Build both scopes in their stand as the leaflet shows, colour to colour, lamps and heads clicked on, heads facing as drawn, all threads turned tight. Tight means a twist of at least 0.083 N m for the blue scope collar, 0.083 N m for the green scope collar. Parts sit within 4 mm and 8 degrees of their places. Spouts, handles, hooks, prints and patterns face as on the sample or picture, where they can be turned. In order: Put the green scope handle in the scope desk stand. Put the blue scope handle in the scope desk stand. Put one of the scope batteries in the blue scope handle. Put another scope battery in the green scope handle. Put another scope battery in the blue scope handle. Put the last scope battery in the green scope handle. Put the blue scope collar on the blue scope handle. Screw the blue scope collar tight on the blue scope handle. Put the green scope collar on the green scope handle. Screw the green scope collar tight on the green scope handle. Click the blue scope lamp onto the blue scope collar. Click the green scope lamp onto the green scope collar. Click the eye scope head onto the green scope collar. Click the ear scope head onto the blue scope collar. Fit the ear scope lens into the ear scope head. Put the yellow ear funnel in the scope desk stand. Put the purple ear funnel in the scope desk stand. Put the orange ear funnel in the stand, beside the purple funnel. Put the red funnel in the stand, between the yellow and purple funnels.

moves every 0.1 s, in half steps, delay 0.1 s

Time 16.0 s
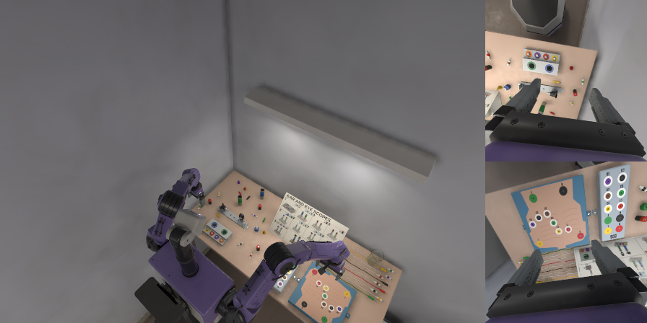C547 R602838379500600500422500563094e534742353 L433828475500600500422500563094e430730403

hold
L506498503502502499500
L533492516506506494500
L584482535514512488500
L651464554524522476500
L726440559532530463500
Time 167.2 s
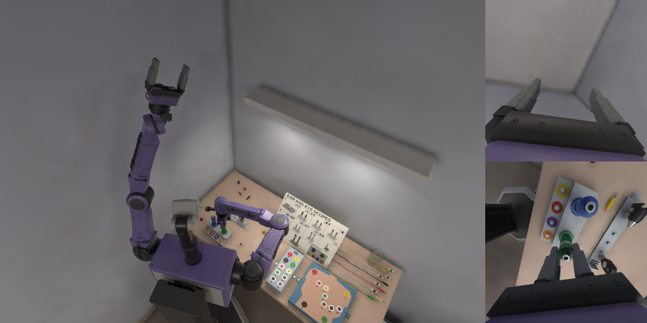C547 R470870459499600500509500600026e545804422 L447604445540412527570548553094e398728409

R500524500500590500500e496496502
R500524500498624501500e497484504
R501524502498640501500e496478505
R501524502498646501500e496476505
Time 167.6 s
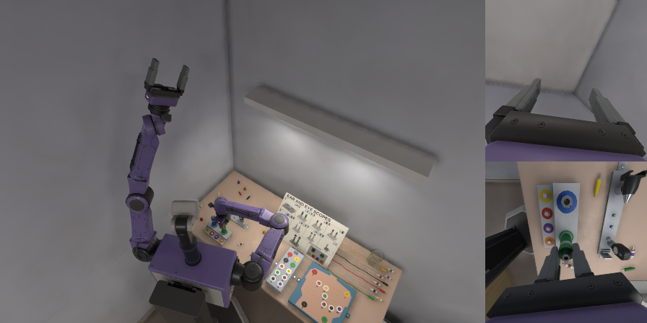C547 R470870458500600501554500584026e545802422 L447603444540412527570548553094e398728409

R500524500498646501500e493476504
R500524500498648501500e491474505
R500524500498648501500e491474505
R501524502498648501500e490472503
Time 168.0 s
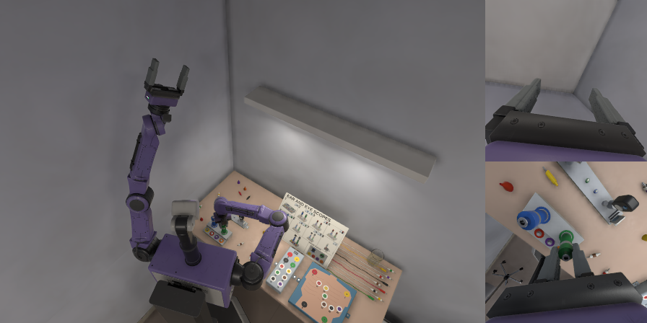C547 R470870458500600501598500519026e544797423 L447603444540412527570548553094e398728409

R501524502498648501500e488472504
R501524502498648501500e487472505
R502524499498648501500e486470503
R502524499498648501500e486468503
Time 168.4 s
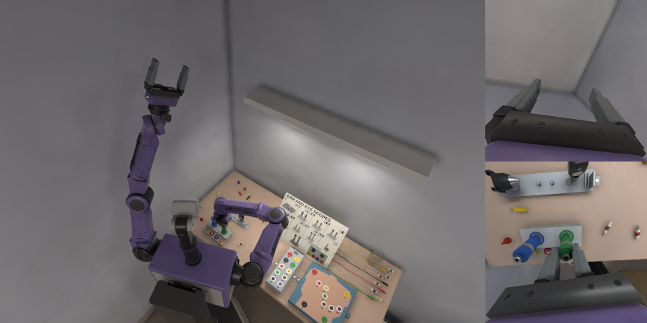C547 R470870459500600501580500441026e542790423 L447603444540412527570548553094e398728409

R503524501498646501500e483468502
R501524502498646501500e479468502
R501522502498648501500e477466503
R500522500498648501500e476464501
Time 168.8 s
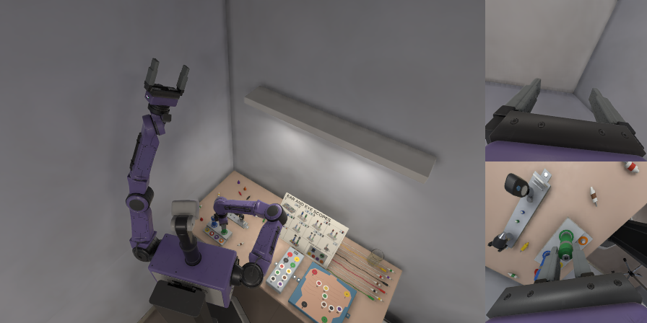C547 R470870459500600501512501401026e539783424 L447604444540412527570548553094e398728409

R502522499498648501500e473464501
R503522501499648503500e470462500
R502522499498648501500e466462500
R502522499498648501500e463462499
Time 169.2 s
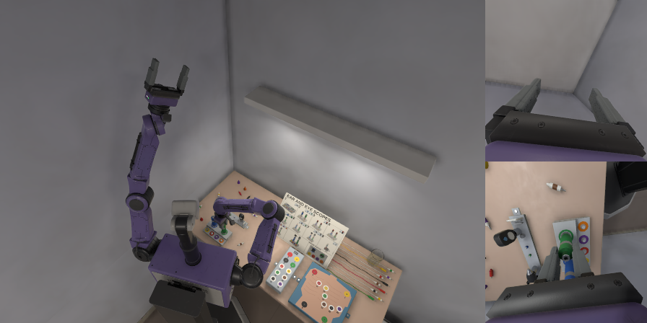C547 R470870459500600501435500424026e535776423 L447604444540412527570548553094e397728409

R502522499498648501500e458460497
R502522499498648501500e455460497
R502522499498648501500e450460495
R502522499498648501500e444462493
